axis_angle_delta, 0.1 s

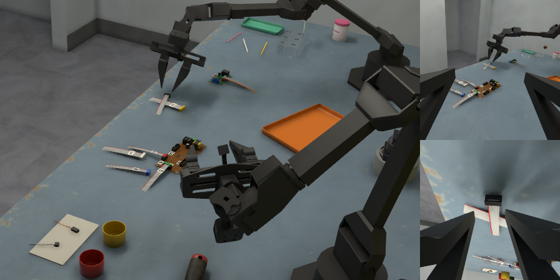R 615 -121 34, 9 54 -84, -98 -9 -17, 29. L 342 412 221, 49 -87 -5, -87 -50 7, 66. Camera 107 1370 857, 21 -82 -53, -95 -29 8

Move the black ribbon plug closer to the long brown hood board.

right position: 0.0 0.1 -0.8; rotation: -0.83 -0.38 0.40 0.3
left position: 0.0 0.0 0.0
